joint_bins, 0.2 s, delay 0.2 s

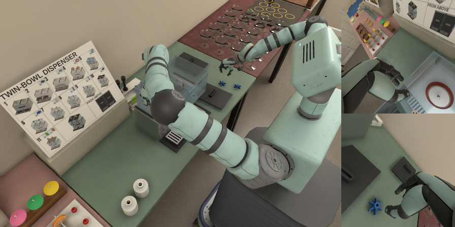R joints 81 90 -102 113 55 -38 79, 486 -367 889, 0 0 -100, 100 4 0, 19, tips 13 17 104, 13 61 105, 5 37 62. L joints 122 49 -110 82 146 -104 172, 544 160 1079, 2 -37 -93, 3 -93 38, 20, tips 13 -23 104, 18 -56 105, 3 -55 105. Torso joints 255. Base. Camera 65 618 1807, 40 -48 -78, -76 -64 1

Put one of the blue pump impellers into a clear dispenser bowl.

122 125 130 124 120 135 127 67 128 128 128 128 128 128 128 128 128 133 136 130 135 123 120 113 63 128 128 128 128 128 128 128 128 128 128 128 128 128
